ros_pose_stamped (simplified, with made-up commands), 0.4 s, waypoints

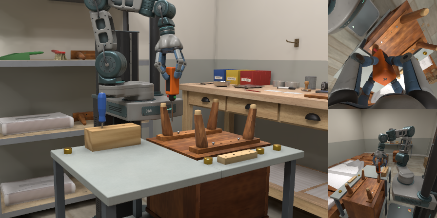R 332 -3 250, 20 0 -98, 98 0 20, 36, tips 0 -27 156, 28 0 157, 0 28 157, -26 0 157. Base. Camera 1450 -780 321, -82 55 -15, 55 83 0
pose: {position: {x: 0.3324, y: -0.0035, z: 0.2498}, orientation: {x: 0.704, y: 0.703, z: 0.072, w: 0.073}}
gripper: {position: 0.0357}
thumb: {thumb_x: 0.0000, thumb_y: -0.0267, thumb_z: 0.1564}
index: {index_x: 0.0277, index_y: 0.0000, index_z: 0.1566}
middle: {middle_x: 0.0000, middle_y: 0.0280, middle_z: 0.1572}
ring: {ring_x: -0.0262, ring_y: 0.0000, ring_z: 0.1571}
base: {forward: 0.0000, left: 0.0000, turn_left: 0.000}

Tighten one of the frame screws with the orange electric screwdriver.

pose: {position: {x: 0.3480, y: 0.0186, z: 0.2234}, orientation: {x: 0.702, y: 0.704, z: 0.076, w: 0.071}}
gripper: {position: 0.0208}
thumb: {thumb_x: 0.0000, thumb_y: 0.0031, thumb_z: 0.1394}
index: {index_x: -0.0152, index_y: 0.0000, index_z: 0.1276}
middle: {middle_x: 0.0000, middle_y: -0.0169, middle_z: 0.1263}
ring: {ring_x: 0.0186, ring_y: 0.0000, ring_z: 0.1252}
base: {forward: -0.0001, left: 0.0000, turn_left: 0.000}
